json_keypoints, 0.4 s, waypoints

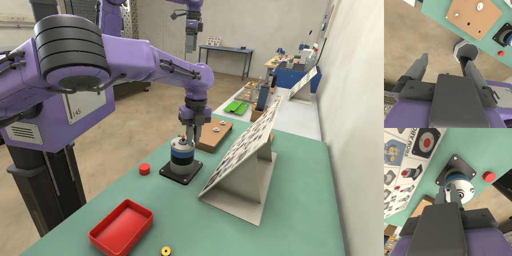R 488 17 140, 0 0 -100, -87 -49 0, 15. L 392 437 384, 0 0 -100, 0 -100 0, 94. Base. Camera 562 -557 488, -12 88 -46, 98 17 7
{"right": {"points": [487.6, 16.5, 260.3, 502.9, 25.3, 140.3, 472.3, 8.2, 140.3]}, "left": {"points": [392.4, 436.5, 504.2, 392.4, 379.5, 384.2, 392.4, 493.5, 384.2]}, "base": [0.0, 0.0, 0.000]}

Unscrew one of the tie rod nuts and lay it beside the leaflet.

{"right": {"points": [487.1, 16.6, 260.2, 502.1, 7.9, 140.2, 471.9, 25.5, 140.3]}, "left": {"points": [392.2, 436.7, 504.4, 392.2, 379.6, 384.4, 392.2, 493.6, 384.4]}, "base": [0.2, 0.0, 0.000]}
